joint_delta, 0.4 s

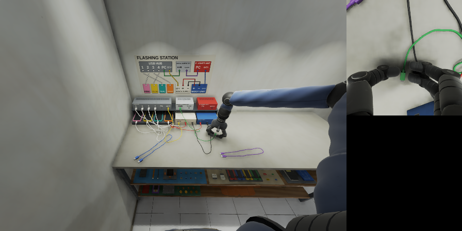R joints 95 59 -119 102 -64 -2 80, 705 -452 6, 2 3 -100, 61 79 3, 18, tips 0 -21 159, 15 20 161, -15 19 160. Torso joints 750. Base. Camera 141 -21 755, 75 -11 -65, -15 -99 0

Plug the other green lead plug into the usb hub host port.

R497499500499502498500501t500500500i500500500m500501500 B500500500
